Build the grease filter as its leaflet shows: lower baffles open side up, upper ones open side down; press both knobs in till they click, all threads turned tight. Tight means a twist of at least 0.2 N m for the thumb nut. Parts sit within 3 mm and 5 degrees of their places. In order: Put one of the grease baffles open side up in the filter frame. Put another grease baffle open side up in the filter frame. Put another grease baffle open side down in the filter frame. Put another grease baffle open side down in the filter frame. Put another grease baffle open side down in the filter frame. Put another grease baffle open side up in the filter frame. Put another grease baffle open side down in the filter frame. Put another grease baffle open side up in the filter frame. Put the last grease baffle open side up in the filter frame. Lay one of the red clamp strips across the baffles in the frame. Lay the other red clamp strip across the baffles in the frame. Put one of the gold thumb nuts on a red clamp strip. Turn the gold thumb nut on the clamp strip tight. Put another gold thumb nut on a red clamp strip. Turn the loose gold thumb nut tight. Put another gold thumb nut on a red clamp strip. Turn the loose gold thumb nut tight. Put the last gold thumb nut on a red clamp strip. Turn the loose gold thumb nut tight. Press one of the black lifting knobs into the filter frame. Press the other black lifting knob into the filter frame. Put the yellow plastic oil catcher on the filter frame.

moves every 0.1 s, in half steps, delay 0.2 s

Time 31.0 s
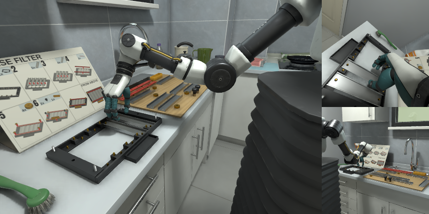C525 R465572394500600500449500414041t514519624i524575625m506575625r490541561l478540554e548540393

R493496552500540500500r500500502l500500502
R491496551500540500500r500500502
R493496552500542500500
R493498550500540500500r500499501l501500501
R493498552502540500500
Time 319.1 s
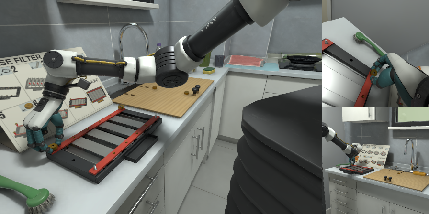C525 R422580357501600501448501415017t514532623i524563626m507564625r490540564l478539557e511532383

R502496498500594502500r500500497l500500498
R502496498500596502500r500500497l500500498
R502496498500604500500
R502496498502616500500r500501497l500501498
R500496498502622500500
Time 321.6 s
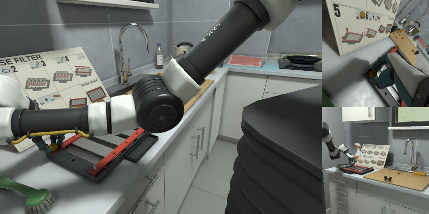C525 R421580357500600500502500600024t514528624i524566625m506566625r490543556l478542551e502541338

R504496501500374500500t501499500r500498506l501498505
R502496498500374500500m500501500l500499503
R502498498498374500500i499500500r500500503l501498505
R502496498498374500500r500500502
R502496498496382501500r500500502
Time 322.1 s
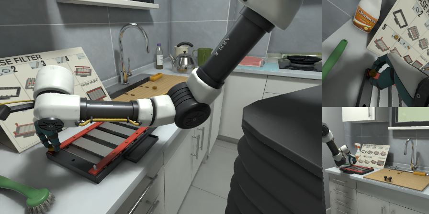C525 R422580357501600501416500555027t515526624i524568625m506568625r490540561l478540555e520550360

R500496498496390501500r500500502l500500502
R500496500496396499500r500500502
R500496502498402500500r500500502
R500496502498406500500
R500496500498408500500
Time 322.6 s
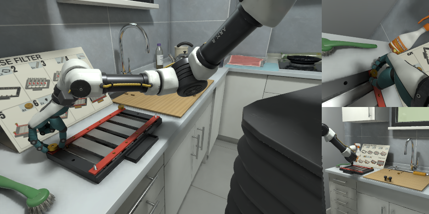C525 R422580357500600501407501462027t515526624i523568625m506568625r490540564l479539559e522538385

R500496500498408500500
R500494500498410500500
R500494498498412500500
R501494496500414500500
R501496496500424500500
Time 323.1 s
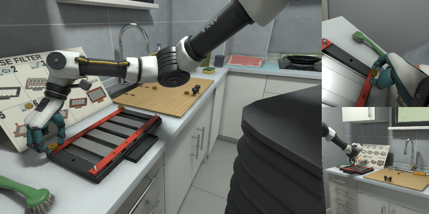C525 R422581358500600501459501409027t515526624i523568625m506568625r490540566l478539560e509531381

R503494496500452498500
R505494497500478498500
hold
R506496501
hold
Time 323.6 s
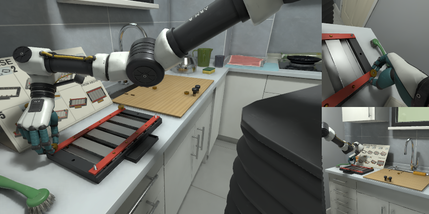C525 R421580357501600500508500400027t515526624i523568625m506568625r490540566l478539560e493524367

hold
R504496499500504500500t500505500i500495500m500495500
R504496499500510500500
R504496501502528500500i500495500m500495500
R504496501502550502500t500499500i500499500
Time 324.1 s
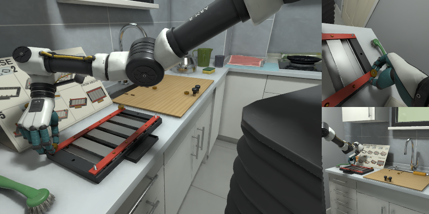C525 R421580357501600500508500400026t515527624i523567626m506567625r490540566l478539560e493524367

R504496501500576502500t501506498i499495498m500497498l500500499
R504496501500592500500t502514496i499492497m500494497r500500497l501500497
R504496499498596500500t502520494i498489497m500491496
R504496499500596502500t502517494r500500497
R504494499500594502500i498489497m499490497r500500497l501500497
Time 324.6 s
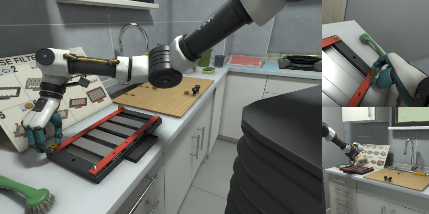C525 R422580357501600501464501407018t515531624i524564625m506564625r490540565l479539559e507531380

R502496498500592502500m499490496
R502496498500592502500t502516495r500500497
R503496496500598502500r500500497l500500498
R502496498500606500500
R502496498500612500500
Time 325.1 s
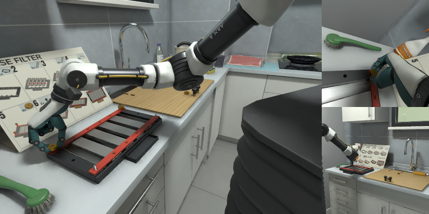C525 R422580357501600500409500458017t515532623i524563626m506563625r490540560l479539555e521537386

R500496498502614500500m500492497r500501498l500501498
R500496498502614500500
R500494498502612498500
R502494498502580498500t502518494r499501499l500501499
R502494498502540498500
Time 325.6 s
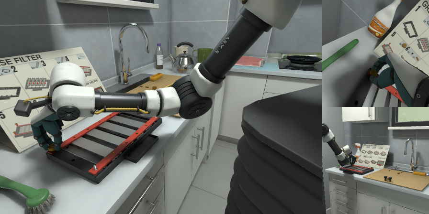C525 R422580357500600499411500545017t515531624i524563625m506562625r491540557l479540552e521550364

R502494500502510500500
Rr500502500l500501500
hold
Rt502511497i499494498m500495498r500501500
R502494500500496500500t500502500i500499500m500499500r500499500l500499500
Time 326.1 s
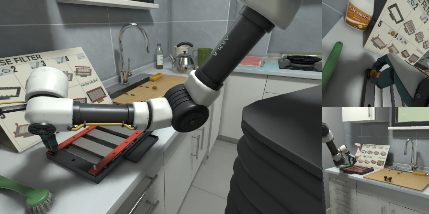C525 R422580357500600500432500573017t514531624i524563625m506563625r490541556l478541551e517551353

R502494500500486500500t500498500i500502500m500502500
R504496501500466500500t500497500i500504500m500504500
R504496501500442500500t500497500i500504500
R504498501500416500500t500498500
R502496500500396500500i500502500m500501500r500499501l501500501
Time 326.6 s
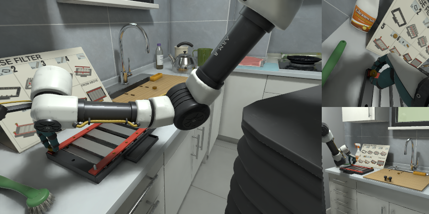C525 R422580357500600500422500563023t514528624i524566625m506566625r490541556l478541551e518551356

R502496500500386500500m500501500r500500504l501498503
R502496498498388500500t501499500r500499503l501499505
R502496498498394500500r500499506
R502496498498402500500l500500502
R500496498498406502500r500500504l500500502
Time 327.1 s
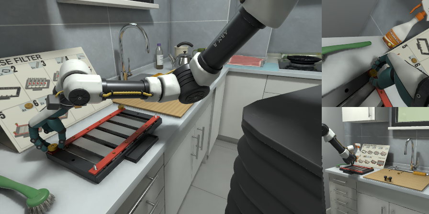C525 R422580357501600501401501484027t515526624i524568626m506568625r490540560l479539555e523543379

R500496498496408499500r500501503
R500494500498408500500r500500502l500500502
R500494500498406500500r500500502l500500502
R500496498498406500500
R501496496498410500500
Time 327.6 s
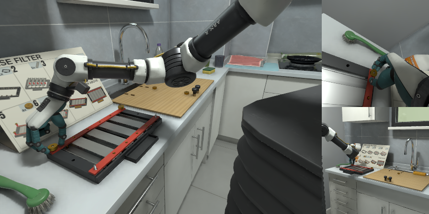C525 R422580358500600501440501420027t515526624i524568626m506568625r490540565l478539558e515533386

R503496496500414500500l501500501
R503494496500426500500
R505494497500454500500
hold
R506496501502496500500
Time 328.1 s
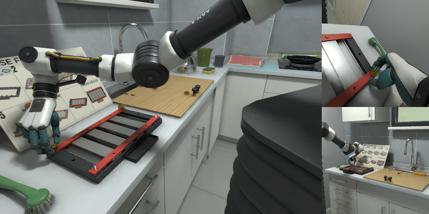C525 R421580357500600499504499400027t515526624i524568626m506568625r490540566l479539560e496526370

hold
hold
R504498499500504500500t500502500i500497500m500498500
R506498499500510500500t500504500i500494500m500495500
R506498501500528500500
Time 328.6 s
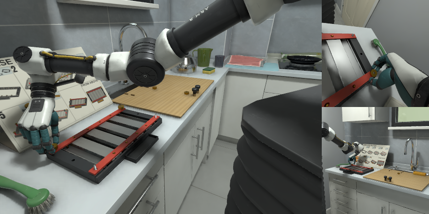C525 R421580357500600500508500400027t515526624i524568626m506568625r490540566l479539560e493524367

R504496501502550500500t500504500i500494500m500495500
R504496501502574500500t501500500i500498500m500499500
R504496501500590500500t501508498i499494498m500495498r500500498l500500499
R504496499498596502500t502516495i498491497m500491496r500500497l500500497
R504496499498596502500t502521493i498489496m500488495
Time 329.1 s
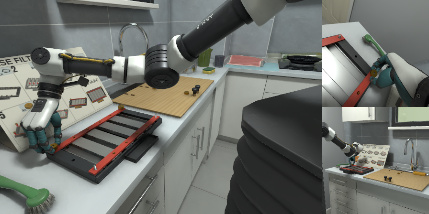C525 R422580357501600501472501404020t515529624i524563626m506564626r490540566l479539560e503529376

R502496498500592502500m500488494r500500497l501500497
R500496500500592502500t504520493i498489496m499485493r500500497l501501498
R500496500502594500500i498490497m498483493r500500497l501501498
R500496500502600500500t506520493i498491497r500500497l500500498
R500496500502606500500t507521493m498482492r500500497l500500498
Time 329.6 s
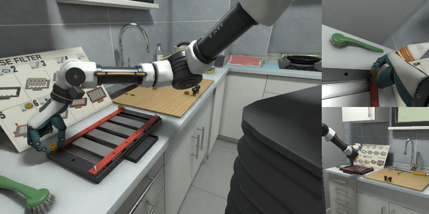C525 R422581357501600499413500451018t512531624i524561625m508568627r490540562l479540556e520535387

R500496498502612500500i498489496m500488495l500500498
R500494498502612500500
R500496500502612500500r500501498l500501498
R502496500502604500500
R502494500502572500500
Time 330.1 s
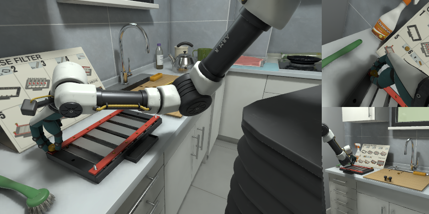C525 R422581357500600499407501536016t513531624i525561625m507564626r491540559l479540553e523548369

Rt508521493i497491497m498486494r499501499l500501499
hold
hold
R506494503502498500500t505516495i498495498m500488495r500501500
R506494503502492500500t501505499i499498500m500496499
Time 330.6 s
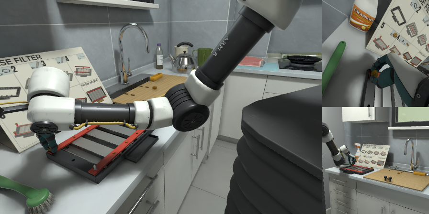C525 R421581356500600499428500569015t514532624i524559625m506565626r490541556l478542551e517551354

R506494503502472500500t499499500i500501500m500501500r500499500
R505494505500450500500t500497500i500502500m500503500r500499500
R505496505500430500500t500495500i500504500m500504500
R504496503500418500500
R502496500500412500500i500501499m500502500
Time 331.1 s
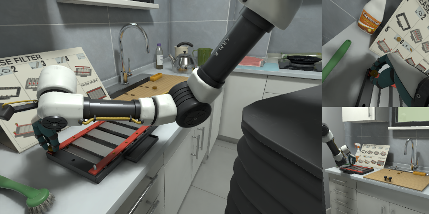C525 R422580357500600499415500553021t514529624i525563625m506567626r490541556l478542551e520551359

R502494498500414500500i500500499
R502494498500440502500
hold
hold
hold
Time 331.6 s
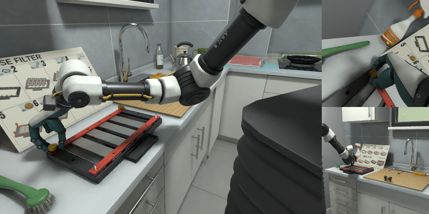C525 R422580357500600500400500497027t514526624i525565625m506570626r490541556l478542551e523544377

hold
hold
Ri499502500m500499499r500500503l501498502
R500498500r500499504l501498503
hold
Ri500501501r500500504l500498503
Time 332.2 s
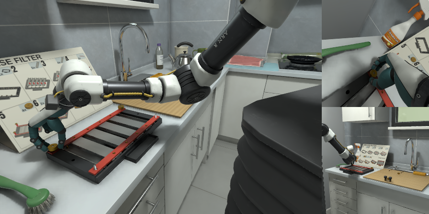C525 R422580357500600500400500496027t514526624i524566625m506569626r490541558l479541552e524544379

Rt501500500i500501501l500498503
Rm500499500r500501503
Rr500501503l500500502
R502498498t500504500i500494500m501495500r500500503l500501503
R503500496
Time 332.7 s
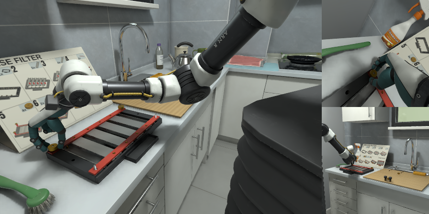C525 R422580357500600500400500496027t515526624i524568626m506568625r490540563l479538556e524544379

Ri500494500m500495500
Rt500499501i500499500m500495500
Rt501507498i499495498m500496498
Rt503522493i498488496m499490496r500500498l501500498
Rt505535485i497482493m499484492r500500497
Rt505536483i496480492m499483491l501500497
Rt505537483i496480492m499482491r500500497
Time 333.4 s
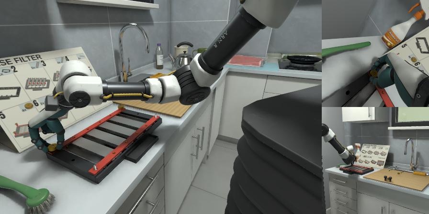C525 R422581357500600500400500496018t515529624i524562625m506563625r490540565l479539559e524544378

R502498500500500498500t505536483r500500497l501500498
Rm499481491l500500498
Rr500500497l500500498
hold
Rt503536483r500501497l500501498
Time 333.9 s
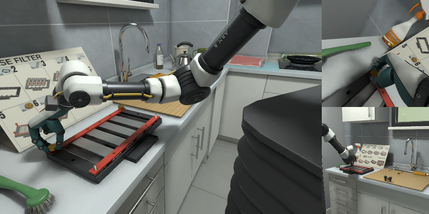C525 R422581357500600499400500495015t516531624i524560625m505562625r491540561l479539555e524544378

hold
R502498500500504500500
R502498500500512500500r499501499l500501499
R502496500500518500500
R502496500502522500500
R502496500502522500500t503535483r500501499l500501499
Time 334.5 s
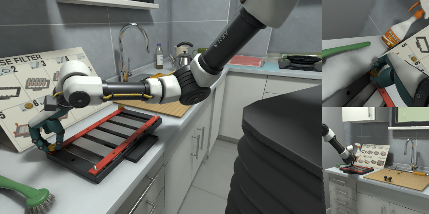C525 R422581357500600499400500498015t516531624i524560625m505562625r490541557l479540552e524544378

R502498500500522500500
R502496500500522500500
R502496500500520500500
R502496502502520498500
R502496502502522498500
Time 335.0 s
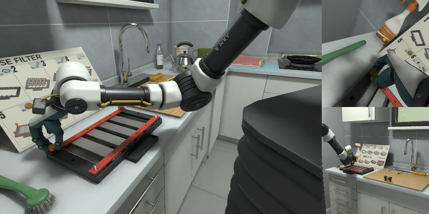C525 R422581356500600499401500516014t512532623i525560625m504563625r490542556l478542551e524547373

R502496502502522500500t508535483r500501499
R502496502500522500500
R504496503500522500500
R503496505500524500500t511535483m501480490
R503496505502524500500
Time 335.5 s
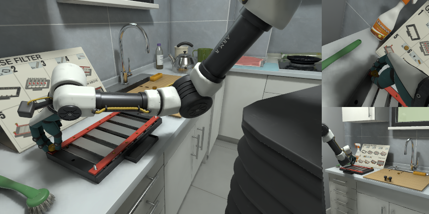C525 R422581356500600499405500532014t509532623i525558625m505563625r490543556l478542551e523549367

R504496503502522498500
R504496501500522498500t513536483
R504496499500522500500
R504496499500518500500
Rt515536482
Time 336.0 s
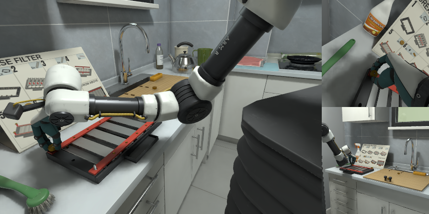C525 R422581357500600499412500548015t509532623i525559625m511563625r490543556l478542551e521550362

hold
Rt517536482
hold
Rt514528489i496486495m495482492
R504494501500498500500t505510497i499495498m498494498
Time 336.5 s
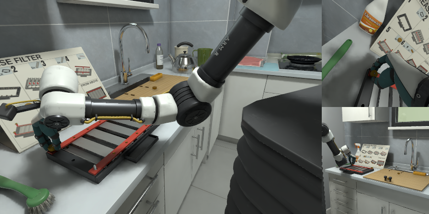C525 R422581357500600500416500555014t509532623i525559625m511564625r490543556l478542551e520551360

R504494501500492500500t499499500i500501500m500501500
R504494501500474500500t499497500i500503500m502503500
R504494501500452500500t500495500i500505500m502504500
R504496501500432500500t504494500i500507499m499505499r500498504l500498504
R502494498500424500500t505496501i499507500m496504500l500499503
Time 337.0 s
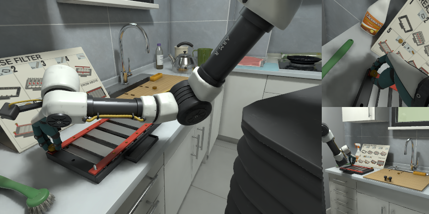C525 R422581357500600500413500549019t508530623i526561625m511566626r490543556l478542551e521550362

R500494498500446500500t505499501i498504500m496500500r500498507l501498506
Ri499501501m497498501l500500503
R503496496498492502500t502501500i499499500m498498500r500500504l500500503
Rr500500502l500500502
R502496498t501500500r500500502
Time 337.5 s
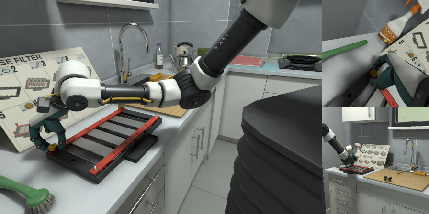C525 R422580357501600500400501507029t514525624i524569625m508569625r490540562l478540556e523546375

Rr500500502
Rt500504500i500496500m500495500l501499502
R500498498t500504500
Rt500504500i500496500m500495500
R502498498t500504500i500496500m500499500
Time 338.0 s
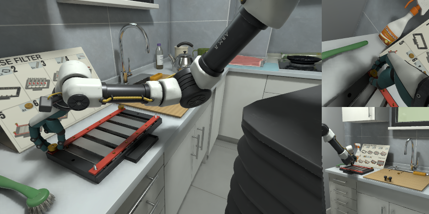C525 R422580357500600499400500506024t515527624i524566625m506566625r490541566l479539559e524545376

R502498498t500499500i500496500
Rt501506498i500497499m500496498l500500499
Rt502521493i498491497m499488495r500500498l500500498
Rt503529489i498487495m499485494r500500497l501500497
Rt503526491i498488496m499487495
Ri498487496m500487495r500500497l501501497
Rr500500497
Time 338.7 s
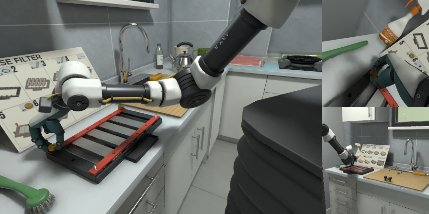C525 R422581357500600499400500506017t515531624i524562625m505563625r490541564l479539558e524545376

Rt502525490l500500498
Rr500500497l500500498
hold
Rr500501497l500501498
R502498498500504500500
R502498498500510500500
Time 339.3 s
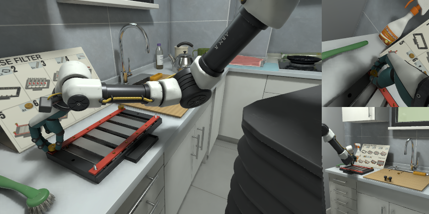C525 R422581357500600499400500506016t516531624i524562625m506563625r491540559l479540554e524545376

R502498498500514498500t501525490r499501498l500501499
R500498498500516498500
R500498498502516500500t502526489i498486494m500485493l500501499
R502498498502516500500t503528489i498486495r500501499l500501499
R502498500500516500500t504530487i497486494m499484492
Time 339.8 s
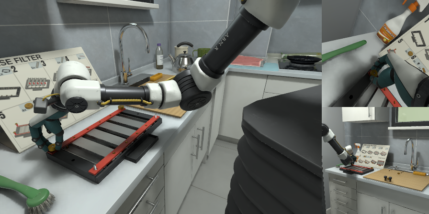C525 R422581357500600499401500514016t514531624i524562625m506563625r490542557l479541552e523546373

R502496500500516500500
R502496500500516500500t505531486i497486494
R502496500500516500500t506533485i498484494m500483492
R502496500500516500500t507535483i497483493m500482491
R502496500500516500500
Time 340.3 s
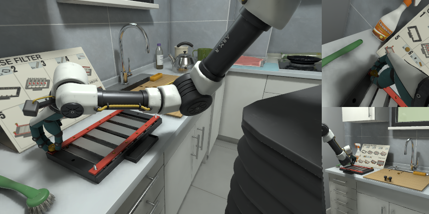C525 R422581357500600500404500526015t512532624i523562625m505562625r490543556l478542551e523548369

R500496500500516500500
R502496500502516500500
R502496502502516500500
R502496502500516500500t510534483
R502496502500516500500
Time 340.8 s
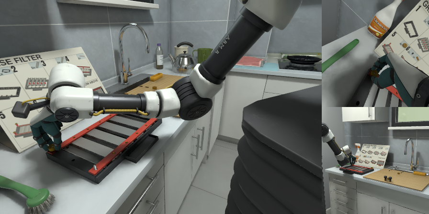C525 R422581356500600499408500538015t510532623i523561624m503562625r490543556l478542551e522550365

R502496502500518500500
R502496502502518500500t512534484m502481491
R502496502502518500500
R504496503500514500500
R504496501500508500500
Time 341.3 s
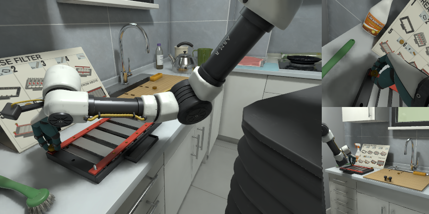C525 R422581356500600499413500550015t509532623i523561624m504563625r490543556l478542551e521550361

Rt514535484m499481491
hold
hold
Rt508519494i499491497m500490496
Rt499500500i500499500m500499500
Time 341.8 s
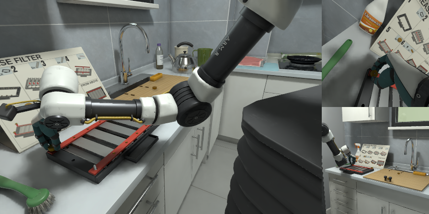C525 R422581357499600500416500555015t510532623i523561624m506563625r490543556l478542551e520551359

Rt500498500i500502500m500502500
Rt500496500i499504500m500504500
Rt502494500i499506500m500505500r500499502l500499501
Rt504494501i500507501m500505500r500497503l501498505
Rt504497501i500507501m500501500r500498506l500499503
Rt504500501i500501501r500499504l501498505
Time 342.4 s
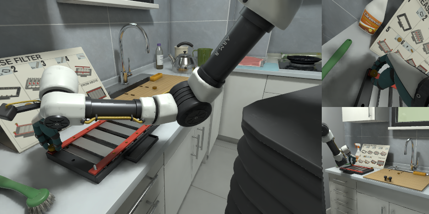C525 R422581357500600500417500555024t510527623i523565625m506567625r490542556l478542551e520551359

Ri500498500r500500503l500499504
Rr500500502
Rr500500502
Rr500500502l501500502
Rr500500502
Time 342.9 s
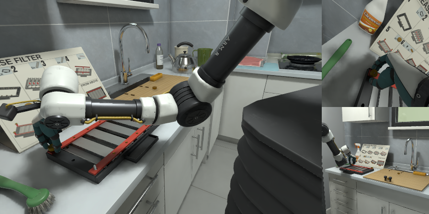C525 R422581357500600500417500555028t514525625i523568625m506568625r490540563l478539558e520551359

Rt500499500i500502500m500502500r500500502
Rr500500502
R502492500i500501500
R502476500
R502456498500498500500
R503442496500490500500
R505444497500480500500
R506462497500470500500
